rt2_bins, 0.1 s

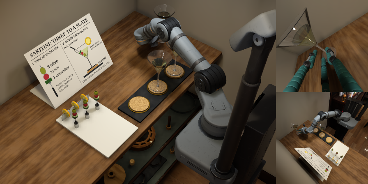R 686 -470 76, 22 -83 -50, -97 -26 0, 36. Camera -268 945 1369, 42 -54 -73, -78 -62 1

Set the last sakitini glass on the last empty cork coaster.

0 130 121 124 128 128 128 183
